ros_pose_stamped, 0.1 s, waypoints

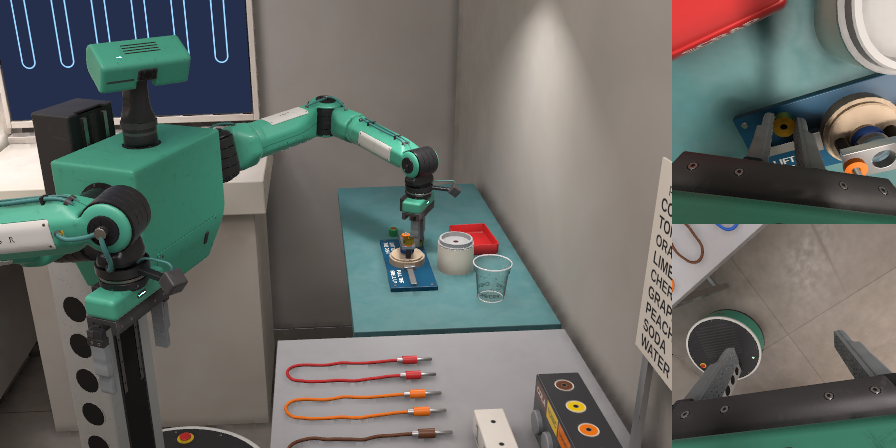R 424 -549 256, 0 0 -100, 0 -100 0, 110. L 526 456 34, -1 0 -100, -7 -100 0, 23. Base. Camera 1022 -1252 812, -36 85 -38, 92 38 -2
right_pose: {position: {x: 0.4238, y: -0.5487, z: 0.2557}, orientation: {x: -1.000, y: 0.001, z: 0.001, w: 0.000}}
right_gripper: {position: 0.1100}
left_pose: {position: {x: 0.5261, y: 0.4560, z: 0.0338}, orientation: {x: 0.999, y: -0.033, z: -0.003, w: 0.002}}
left_gripper: {position: 0.0232}
base: {forward: 0.0000, left: 0.0000, turn_left: 0.000}

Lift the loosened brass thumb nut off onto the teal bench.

right_pose: {position: {x: 0.4244, y: -0.5494, z: 0.2550}, orientation: {x: -1.000, y: 0.001, z: 0.000, w: 0.000}}
left_pose: {position: {x: 0.5260, y: 0.4556, z: 0.0270}, orientation: {x: 0.999, y: -0.043, z: -0.002, w: 0.002}}
left_gripper: {position: 0.0139}
base: {forward: 0.0000, left: -0.0002, turn_left: 0.001}
